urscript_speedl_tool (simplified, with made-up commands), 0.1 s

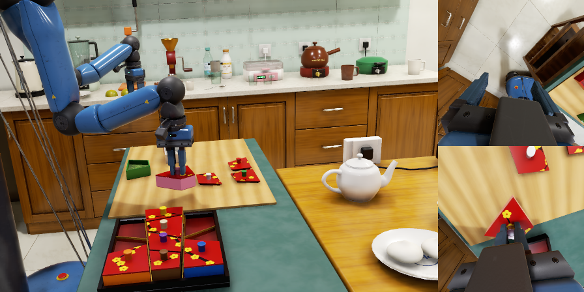R -136 430 1144, 0 100 1, 100 0 -9, 17. L -384 364 1917, 0 100 0, 57 0 -82, 94. Base. Camera 531, -2 31 95, 100 5 0

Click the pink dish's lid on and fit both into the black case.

right: speedl(in_tool([-0.156, 0.112, -0.009, 0.00, -0.02, 2.04]), a=5)
right: rq_move(254)
left: speedl(in_tool([0.000, 0.000, 0.000, 0.00, 0.00, 0.00]), a=5)
left: rq_move(0)
set_base([0.000, 0.000, 0.00])
